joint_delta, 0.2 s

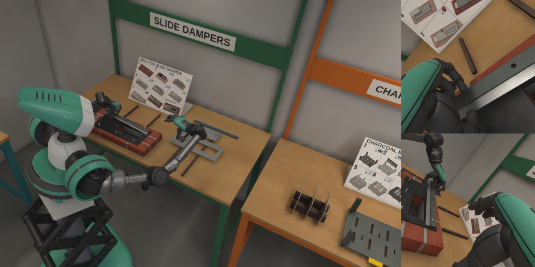R joints 74 14 -33 50 108 -86 -72, 611 -17 194, -5 58 -82, -6 81 58, 96, tips 15 -12 123, 21 106 124, 4 106 125, -13 107 122, -28 104 102. L joints 12 53 4 122 30 -91 39, 477 395 76, -5 10 -99, -92 -39 1, 19, tips 17 -23 107, 17 -69 108, 7 -45 63, -10 -43 56, -22 -42 51. Torso joints 213. Base. Camera -245 -1133 1397, 52 54 -66, 76 -64 8

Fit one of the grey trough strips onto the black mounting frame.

R499501500501500500500500t500500500i500500500r500500500l500500500 L510501495488507509486485t500492497i501508497m500500500r500500500l501500501 B500500500
